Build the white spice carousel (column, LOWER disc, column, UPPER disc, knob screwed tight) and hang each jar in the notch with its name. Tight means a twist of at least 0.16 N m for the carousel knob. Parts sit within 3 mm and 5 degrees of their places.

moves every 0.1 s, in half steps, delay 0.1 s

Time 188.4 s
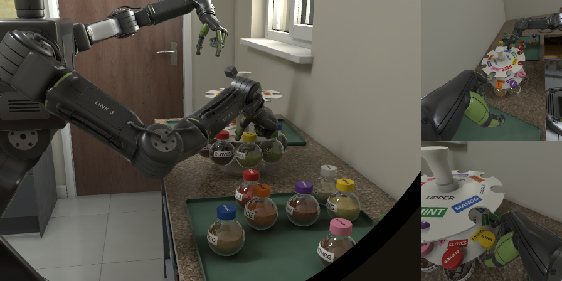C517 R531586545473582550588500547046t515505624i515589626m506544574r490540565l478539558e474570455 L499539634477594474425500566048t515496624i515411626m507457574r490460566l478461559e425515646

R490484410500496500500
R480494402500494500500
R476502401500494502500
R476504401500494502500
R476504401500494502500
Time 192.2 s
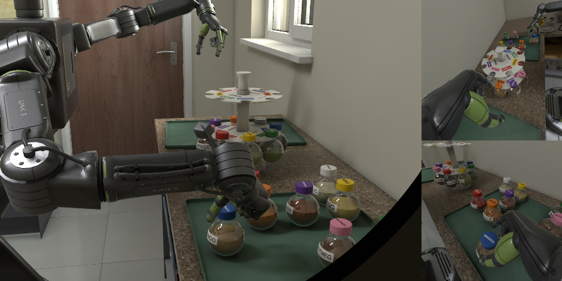C517 R510598450464582544577500563046t515505624i515589626m506544574r490540566l479539559e436561402 L499538633477594474425500566048t515496624i515411626m507457574r490460566l478461559e425515645

hold
Rt500511500i500490500
Rt500509500i500488500
Rt500509500i500487500
Rt500509500
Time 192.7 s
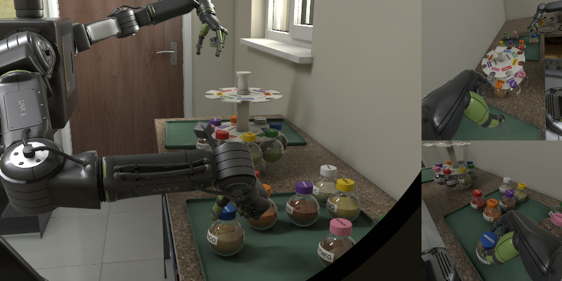C517 R510598450464582544577500563024t515519625i515573626m506544574r490540566l479539559e436561402 L499538633477594474425500566048t515496624i515411626m507457574r490460566l478461559e425515645

Rt500502499i500495499
Rt501509498i502488497m500500498r500500498l500500498
Rt502517496i503481494m500500497r500500497
Rt502521495i503480494m500500497r500500497l501500497
R498498500t502523495i503479494m500500497r500500497
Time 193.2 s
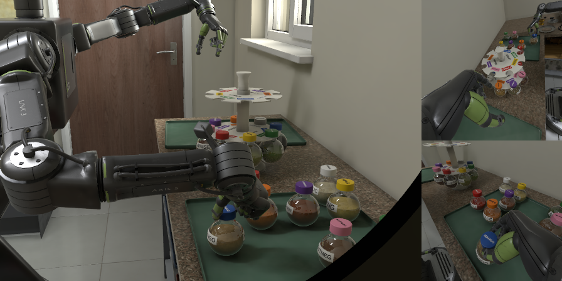C517 R510598450464582544577500563021t515520624i515568625m506544571r490540563l479539557e436561402 L499538633477594474425500566048t515496624i515411626m507457574r490460566l478461559e425515645

Rm500500497r500500497l501501498
Rm500500497r500500497l500500498
Rm500500497r500500497l500500498
hold
Rt502521495m500500497r500501497l500501498
hold
R498488498
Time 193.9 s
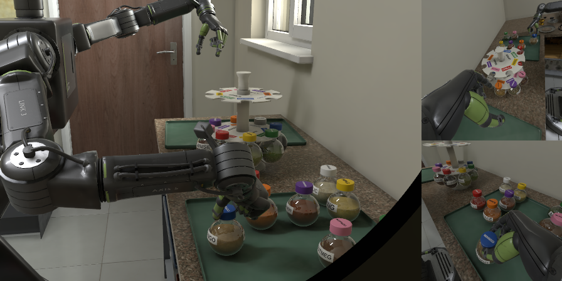C517 R510598450464582544577500563021t515520625i516569626m507544565r490541557l479540552e436561402 L499538633477594474425500566048t515496624i515411626m507457574r490460566l478461559e425515645

R498472498500502500500m500501498r499501499l500501499
R499448508500504500500
R502428522500508500500
R508424541500510500500r500501499l500501499
R512436567502510500500
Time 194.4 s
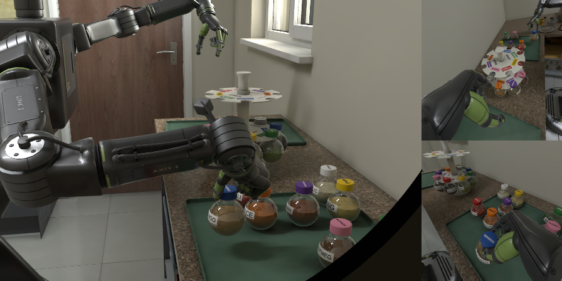C517 R511584455466582546581500559021t515520625i516569626m507545563r490542556l478542551e437557400 L499538633477594474425500566048t515496624i515411626m507457574r490460566l478461559e425515645

R515452585502508500500
R517462594500508498500
R518468596500510498500
R517470594500510500500
R517468594502508500500e552508541
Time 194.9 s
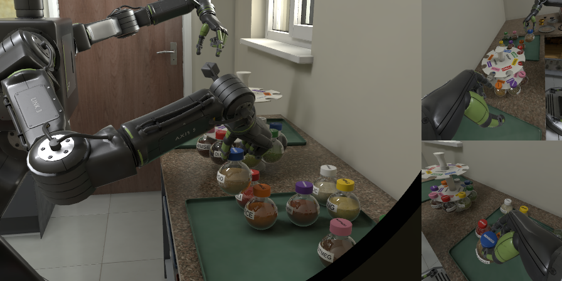C517 R516575480470582548585500552021t515520625i516569626m507545563r490542556l478542551e448560408 L499539633477594474425500566048t515496624i515411626m507457574r490460566l478461559e425515645

R515468595502508498500
R515468595500510498500
R515470595500510500500
R517470592500508500500
R517470592500508498500
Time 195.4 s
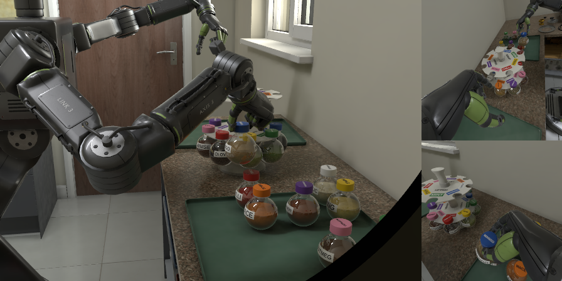C517 R521567506474582551589501545021t515520625i516569626m507545563r490542556l478542551e464561423 L499539633477594474425500566048t515496624i515411626m507457574r490460566l478461559e425515646

R515468593502510498500
R513470593502510498500
R513472591500508498500
R512476587500508500500
R507482574502508500500t503522495i502479494r500501500
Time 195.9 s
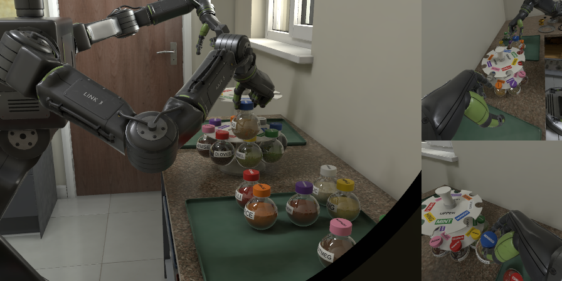C517 R526560532478582553592500538021t515520625i516569626m507545563r490542556l478542551e476559443 L499539633477594474425500566048t515496624i515411626m507457574r490460566l478461559e424515646

R503490550
R499494527500504498500
R498496509
hold
hold
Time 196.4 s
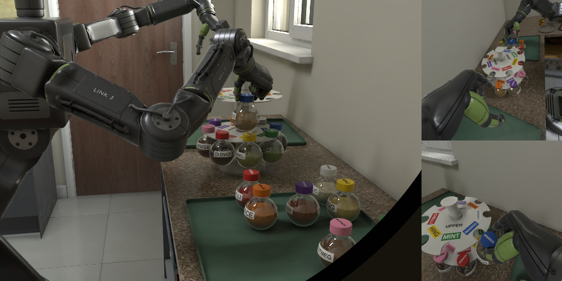C517 R527559540480582553594500535021t516520625i515569626m507545563r490543556l478542551e478558449 L499538633477594474425500566048t515496624i515411626m507457574r490460566l478461559e424515646

hold
hold
hold
R497498494
Rt500522494
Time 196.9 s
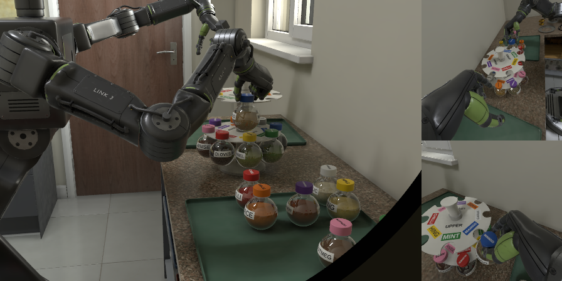C517 R527559540480582553594500535021t516520625i515569626m507545563r490543556l478542551e478558449 L499539633477594474425500566048t515496624i515411626m507457574r490460566l478461559e424515646

hold
hold
R500498512t501520495
R503500528
R500500535
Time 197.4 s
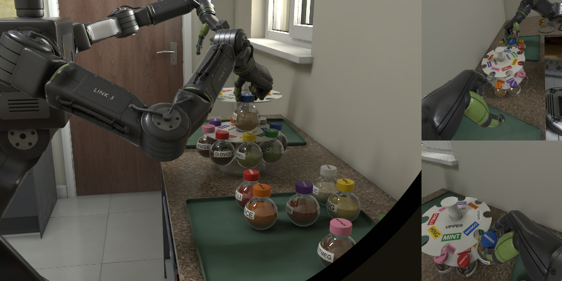C517 R527560543480582553594500535021t515521624i515569626m507545563r490543556l478542551e479558452 L499538633477594474425500566048t515496624i515411626m507457574r490460566l478461559e424515646

R500498535
R513496528
R528496519
R546496518
R560498519
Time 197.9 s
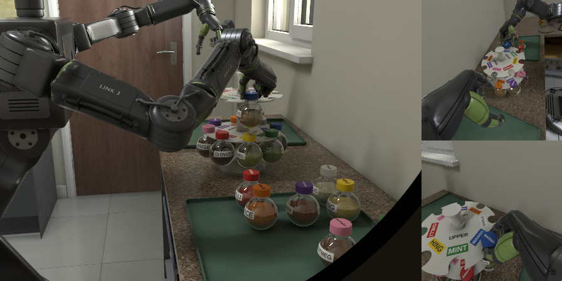C517 R535560552480582553594500535021t515521624i515569626m507545563r490543556l478542551e481555461 L499539633477594474425500566048t515496624i515411626m507457574r490460566l478461559e424515646

R562498529
R555496535
R541496533500500498500
R527496526
R510498512
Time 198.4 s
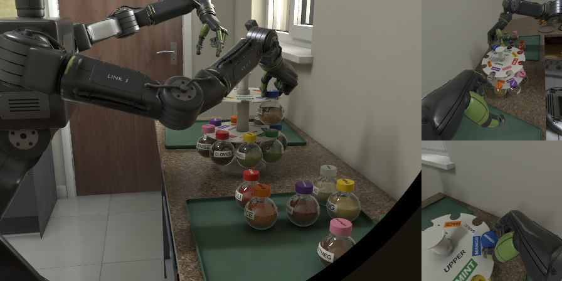C517 R547560560479582553593500536021t515521624i515569626m507545563r490543556l478542551e484548474 L499539634477594474425500566048t515496624i515411626m507457574r490460566l478461559e424515646

R500500500
R497502494
R497502494
hold
hold
